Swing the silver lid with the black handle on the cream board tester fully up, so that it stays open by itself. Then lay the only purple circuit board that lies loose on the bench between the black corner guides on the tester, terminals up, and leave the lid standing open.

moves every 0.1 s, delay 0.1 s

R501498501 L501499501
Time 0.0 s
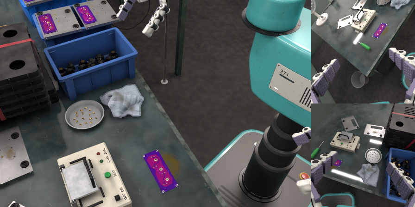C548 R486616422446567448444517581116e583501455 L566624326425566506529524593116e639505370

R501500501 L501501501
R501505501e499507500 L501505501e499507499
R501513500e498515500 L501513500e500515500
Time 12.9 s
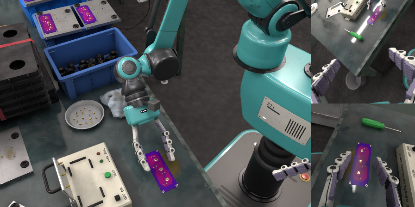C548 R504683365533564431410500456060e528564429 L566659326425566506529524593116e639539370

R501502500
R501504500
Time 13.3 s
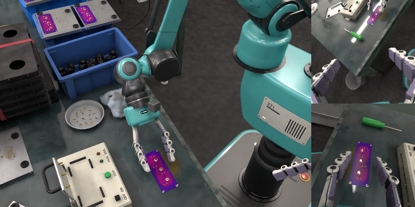C548 R504684365533564431410500456060e528564429 L566659326425566506529524593116e639539370

R500507500
R501506500
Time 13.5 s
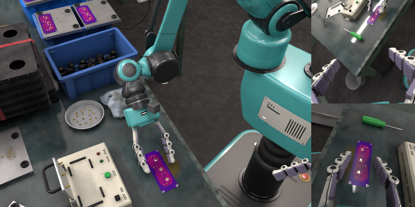C548 R503685365533564431410500456060e527565429 L566659326425566506529524593116e639539370

R501506500
R501505500
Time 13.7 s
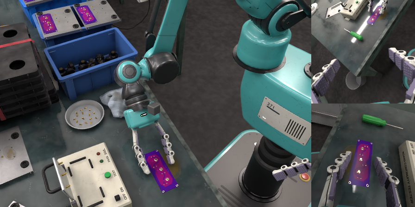C548 R504687365533564431410500456060e526566428 L566659326425566506529524593116e639539370

hold
R501498500
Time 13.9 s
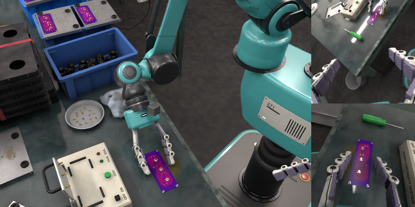C548 R504687365533564431410500456060e525567428 L566659326425566506529524593116e639539370

hold
hold
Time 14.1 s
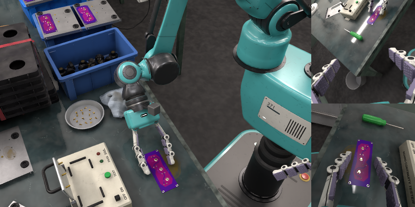C548 R504687365533564431410500456060e525567428 L566659326425566506529524593116e639539370

hold
hold
